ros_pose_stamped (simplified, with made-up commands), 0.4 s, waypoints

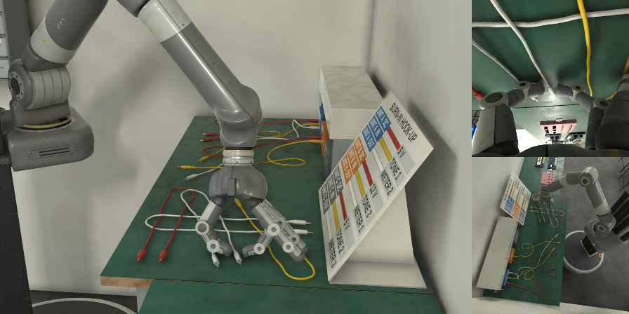R 313 -558 6, -16 -29 -94, 78 -62 6, 19, tips 0 -22 158, 30 125 156, 0 20 160, -30 122 159. Base. Camera -120 -1391 560, 43 83 -35, 89 -46 0
pose: {position: {x: 0.3134, y: -0.5577, z: 0.0063}, orientation: {x: 0.889, y: 0.426, z: -0.137, w: 0.097}}
gripper: {position: 0.0194}
thumb: {thumb_x: 0.0000, thumb_y: -0.0223, thumb_z: 0.1578}
index: {index_x: 0.0303, index_y: 0.1252, index_z: 0.1564}
middle: {middle_x: 0.0000, middle_y: 0.0204, middle_z: 0.1601}
ring: {ring_x: -0.0303, ring_y: 0.1222, ring_z: 0.1592}
base: {forward: 0.0000, left: 0.0000, turn_left: 0.000}

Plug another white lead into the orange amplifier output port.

pose: {position: {x: 0.3137, y: -0.5579, z: 0.0051}, orientation: {x: 0.889, y: 0.426, z: -0.138, w: 0.096}}
gripper: {position: 0.0091}
thumb: {thumb_x: 0.0000, thumb_y: -0.0173, thumb_z: 0.1578}
index: {index_x: 0.0303, index_y: 0.1244, index_z: 0.1573}
middle: {middle_x: 0.0000, middle_y: 0.0154, middle_z: 0.1601}
ring: {ring_x: -0.0303, ring_y: 0.1242, ring_z: 0.1572}
base: {forward: 0.0002, left: 0.0000, turn_left: 0.000}
